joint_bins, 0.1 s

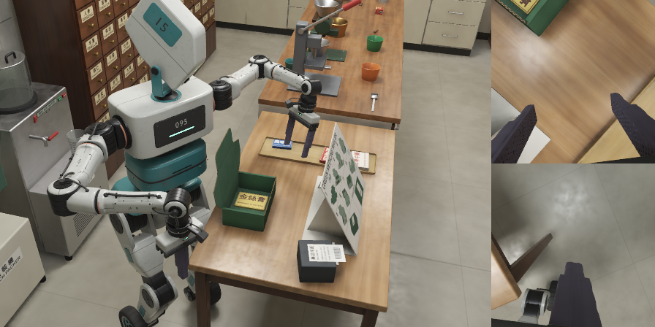R joints 95 48 -90 93 93 -93 -136, 500 -260 942, 0 0 -100, 1 -100 0, 0. L joints 94 113 -89 119 102 -95 -90, 242 473 932, -2 -19 -98, -99 12 0, 99. Torso joints 341. Base. Camera 1353 -806 2033, -60 55 -58, 66 75 2

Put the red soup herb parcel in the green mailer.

127 128 128 128 127 129 128 0 130 128 121 110 125 133 131 196 130 128 128 128
